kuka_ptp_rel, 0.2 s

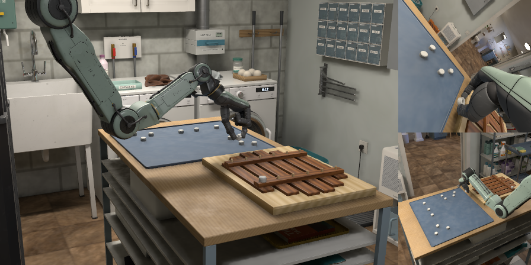R joints -20 23 94 -23 -81 3, 702 138 75, 7 -32 -95, 99 12 3, 7, tips 19 37 148, 21 74 150, 8 52 81, -13 49 73. Torso joints 695. Base. Camera 27 -1492 568, 30 92 -27, 95 -31 0

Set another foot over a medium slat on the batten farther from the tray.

PTP_REL {A1 2.20, A2 -0.50, A3 2.06, A4 8.18, A5 -0.31, A6 0.76}
GRIP(0.0)
SET_thumb({thumb_x 0.0, thumb_y 1.5, thumb_z 0.1})
SET_index({index_x 0.7, index_y -1.3, index_z 0.0})
SET_middle({middle_x 0.1, middle_y 0.7, middle_z -1.7})
SET_ring({ring_x 0.0, ring_y 1.0, ring_z -0.5})
